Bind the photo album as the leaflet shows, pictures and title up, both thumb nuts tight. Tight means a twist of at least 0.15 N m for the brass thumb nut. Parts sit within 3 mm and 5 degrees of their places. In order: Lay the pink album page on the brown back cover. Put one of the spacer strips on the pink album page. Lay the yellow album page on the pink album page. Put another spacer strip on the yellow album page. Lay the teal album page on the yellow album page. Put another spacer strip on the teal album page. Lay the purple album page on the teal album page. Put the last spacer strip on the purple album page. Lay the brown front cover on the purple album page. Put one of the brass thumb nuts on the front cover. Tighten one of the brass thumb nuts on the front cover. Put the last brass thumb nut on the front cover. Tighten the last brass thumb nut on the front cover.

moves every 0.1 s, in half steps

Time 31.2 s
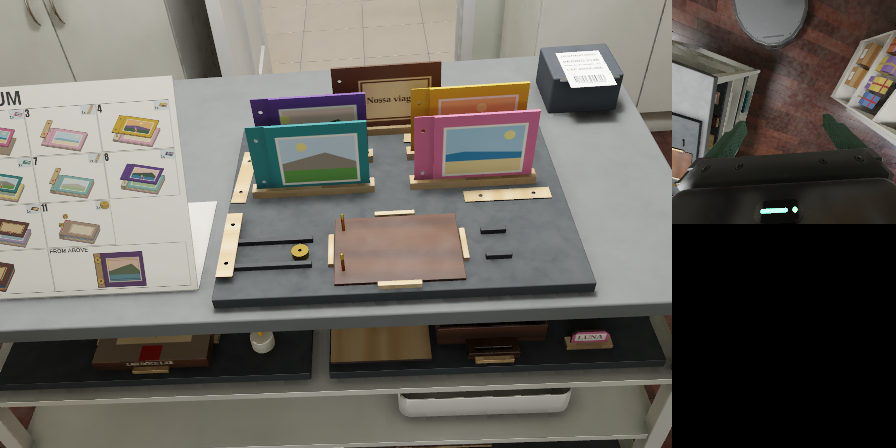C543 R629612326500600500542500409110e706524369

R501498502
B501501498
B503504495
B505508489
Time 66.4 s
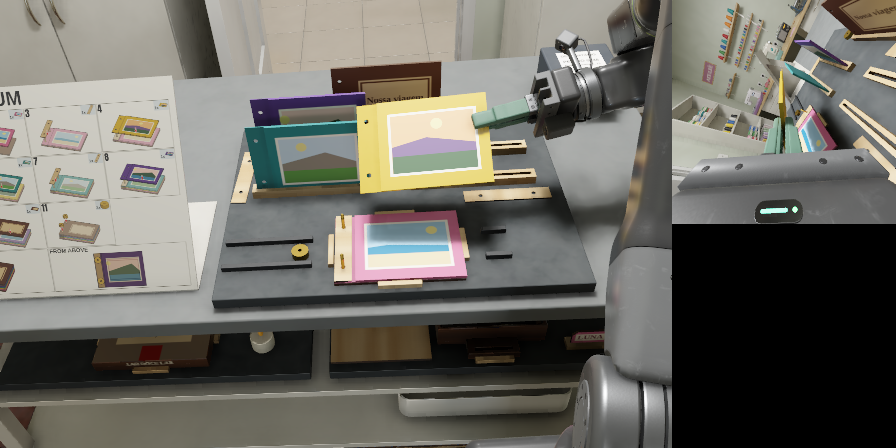C543 R532638434402517491511588547004e571551387

R453544430437502492500
R457552434438502491500
R465552444450502492500
R473550457462502492500
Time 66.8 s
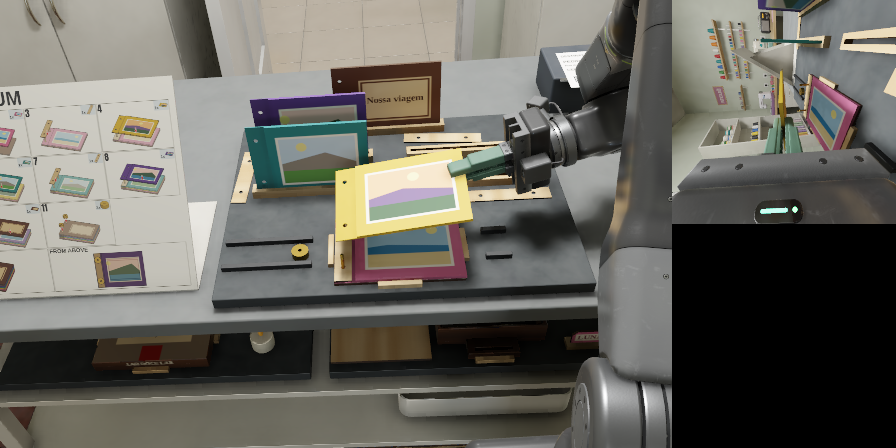C543 R524649421403517486517598507004e567553389

R483540473478500495500
R493530488490500498500
R499518496
R500510497
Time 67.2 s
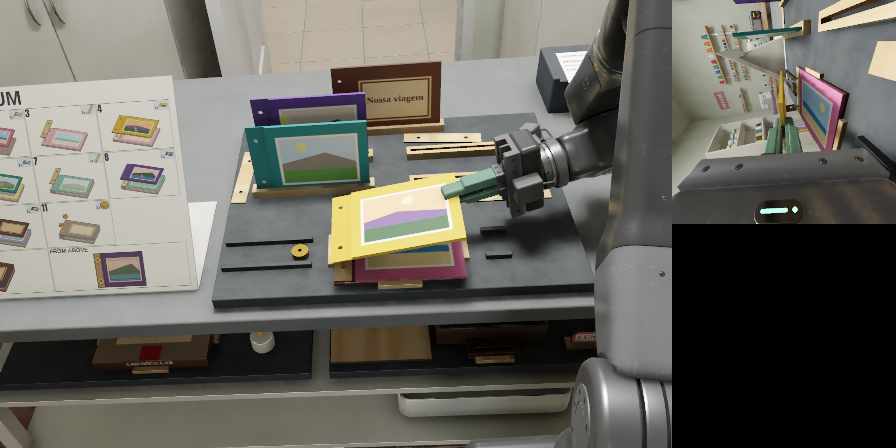C543 R522655419403518484518598499004e566557393

hold
hold
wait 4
R499502498
R499504498
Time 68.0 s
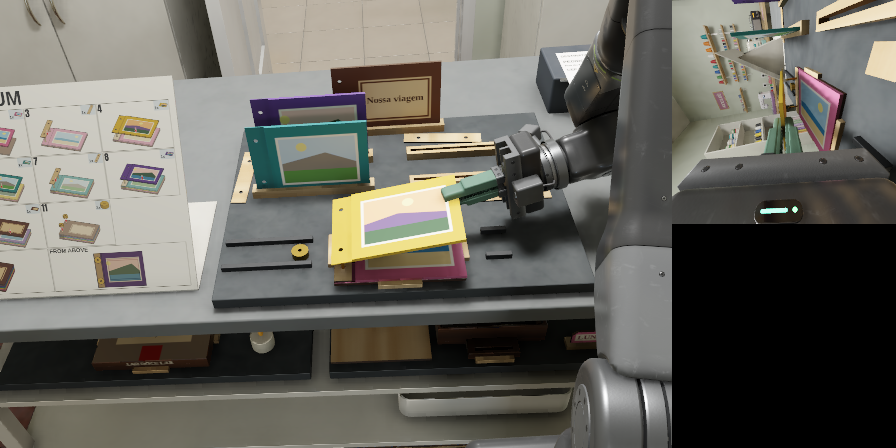C543 R522656419403518484519598500004e566557394

R499506498
R500510497
R500512497
R499510498500502497500
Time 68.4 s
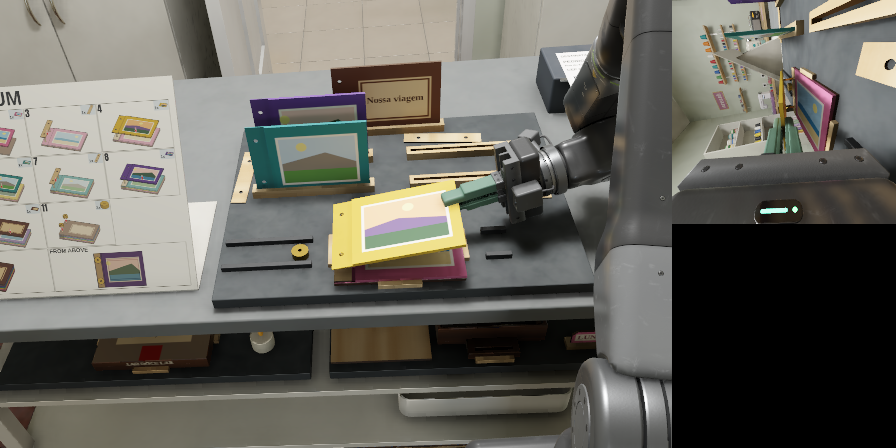C543 R522658419403518484518598500004e567559395

R496508498499502493500
R496508498500500490500
R496506498500500490500
R497504497501500492500
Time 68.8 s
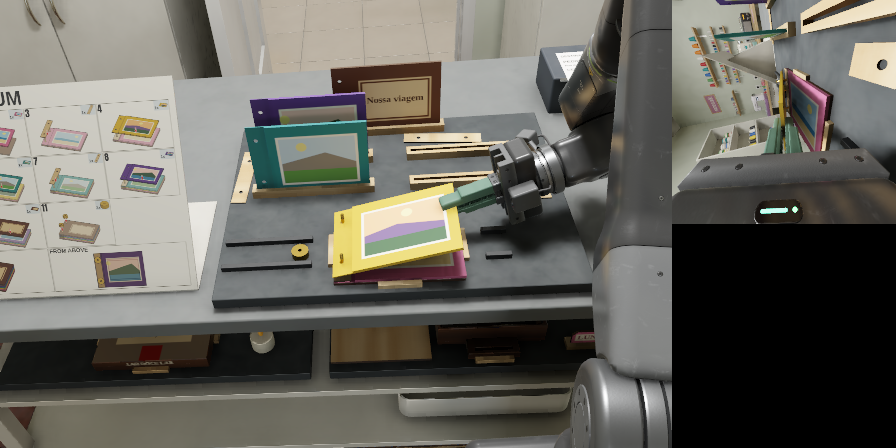C543 R522660419404525485525597499004e565558394

hold
hold
R499498498
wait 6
R502500499
hold
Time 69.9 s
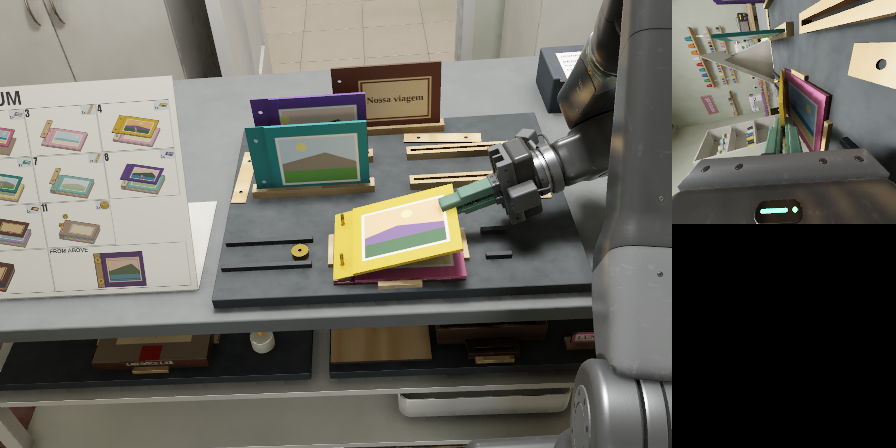C543 R522660419405526485527596499004e565557394

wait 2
R499498498500500500540
R499498498500500500540
R500498497500500500540
R500498497500500500540
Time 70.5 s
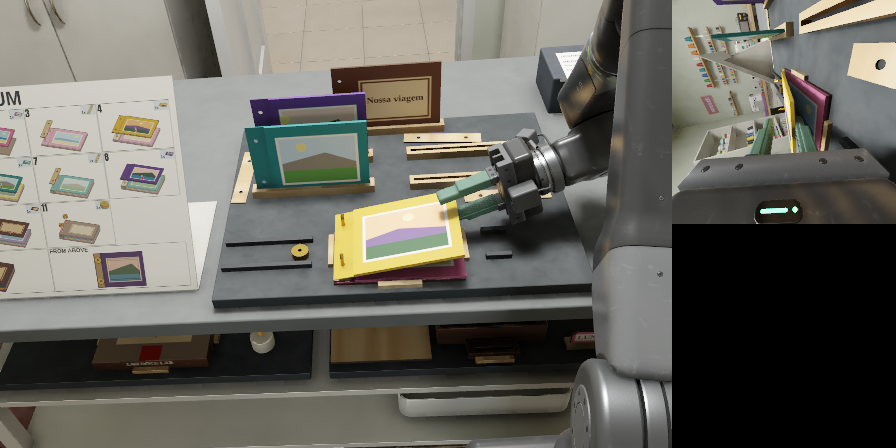C543 R522660419405526485527596499040e565557394

R499498498500500500536
hold
hold
R500500497
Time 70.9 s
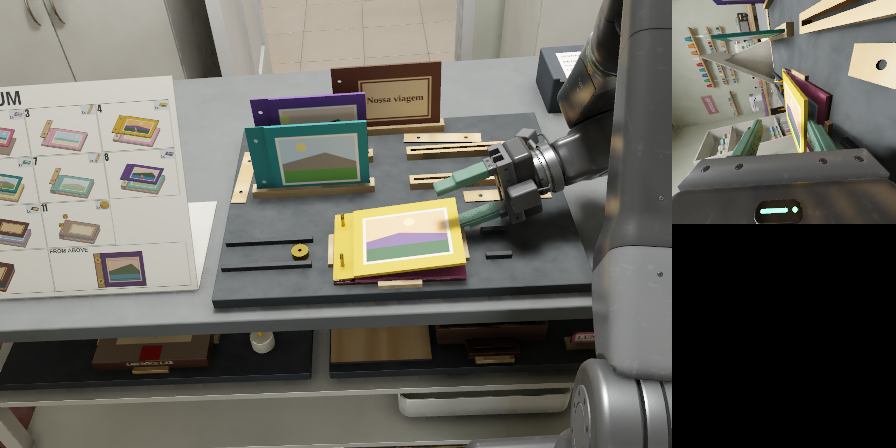C543 R522660419405526485527596499066e565557394

hold
hold
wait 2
R503498497
R510498497
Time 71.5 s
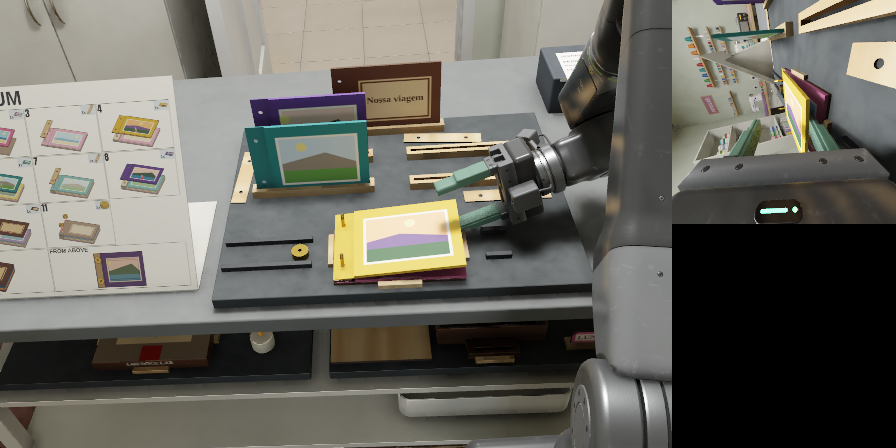C543 R522660419405526485527596499066e565557394

R522496498
R530492502
R532488510506494495500
R529486520515488490472
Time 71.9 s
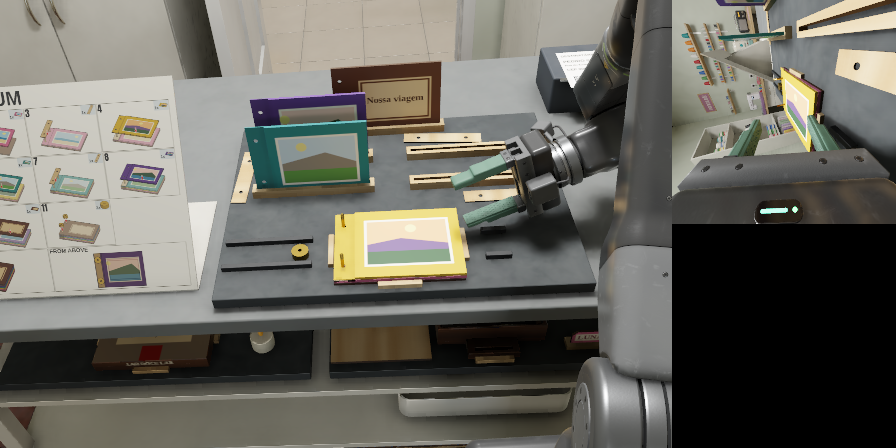C543 R529658421406529483529596503066e568557393

R519490539526480481500
R510496556535472474500
R503502570542466469500
R502506576546462468500
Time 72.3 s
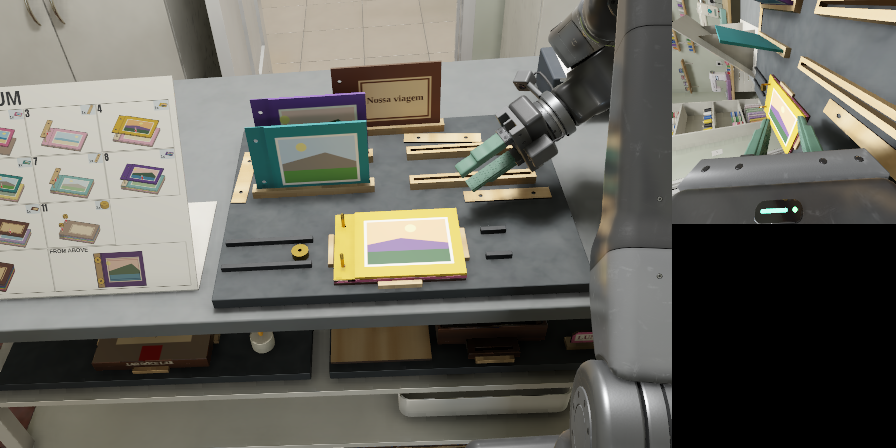C543 R531658434419552474543583535038e562554391

R502506578547462469500
R503506580549462471500
R503506580549460471500
R503506580550458470500
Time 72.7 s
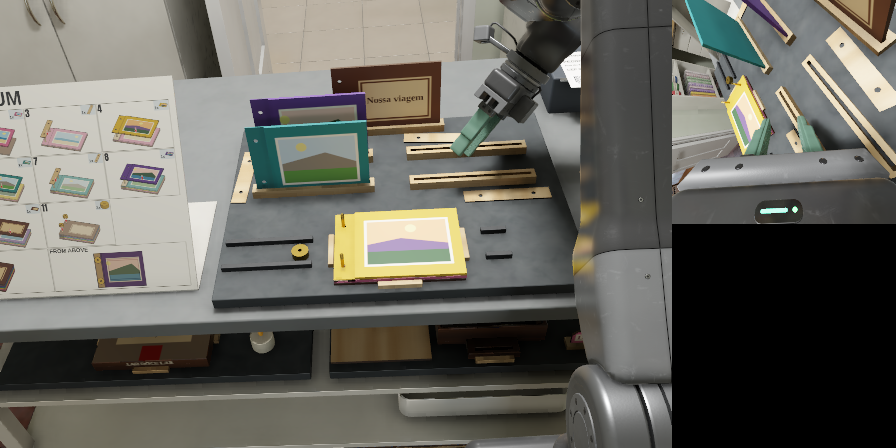C543 R532659451441577476542554573038e553555393

R503506583550458470500
R503504583549460471500
R503504580545460473500
R504506574544462475500
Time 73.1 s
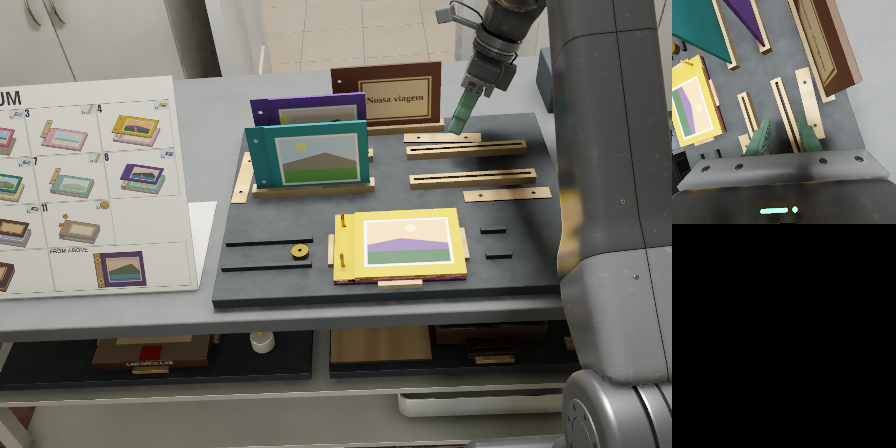C543 R533660469465593492523517596038e546557394

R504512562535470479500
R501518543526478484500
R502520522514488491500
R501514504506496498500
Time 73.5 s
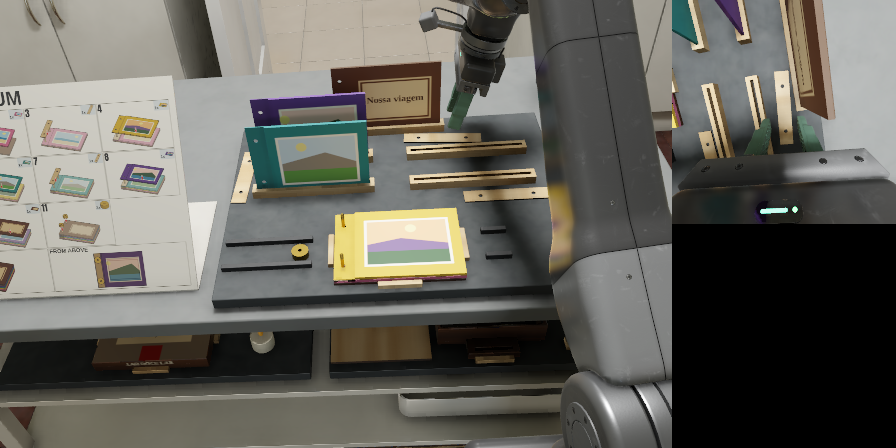C543 R534664478474597502510501600038e542559396

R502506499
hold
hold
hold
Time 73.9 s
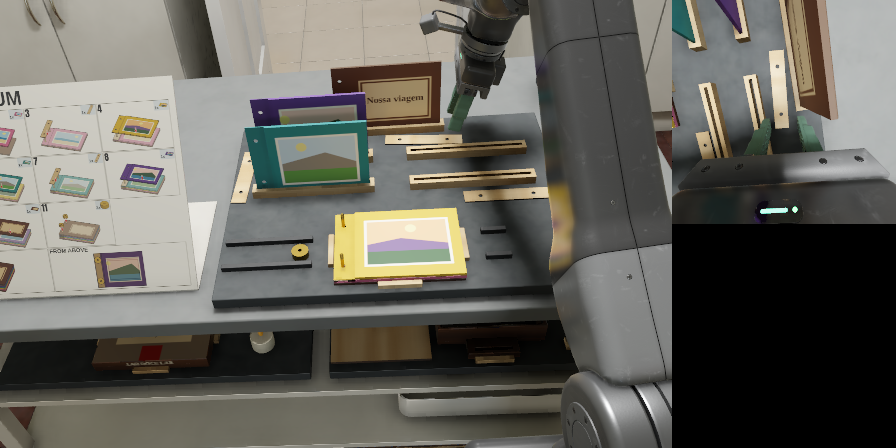C543 R534664478474597502510500600038e542559396

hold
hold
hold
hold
